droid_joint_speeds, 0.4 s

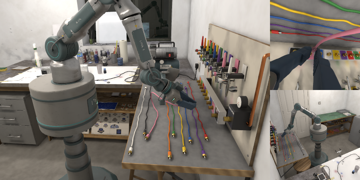R joints 19 48 113 -46 -39 35, 685 -112 941, 77 21 -60, -7 97 24, 12. Torso joints 265. Base. Camera 545 -966 1363, -14 91 -38, 99 13 -4

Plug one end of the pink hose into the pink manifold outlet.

[-0.03, 0.11, -0.20, 0.02, 0.08, 0.07, 0.90, 0.000, 0.000, 0.000, 0.000]
